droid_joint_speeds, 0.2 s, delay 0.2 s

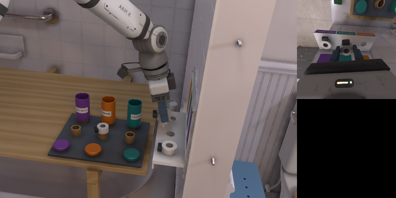R joints 30 34 94 -13 42 47, 570 -338 249, 9 -23 -97, 93 37 0, 41. Torso joints 582. Base. Camera -177 -507 735, 83 24 -50, 32 -95 7

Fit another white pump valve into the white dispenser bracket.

[0.03, 0.10, -0.08, 0.00, 0.01, 0.11, 0.72, 0.000, 0.000, 0.000, 0.00]
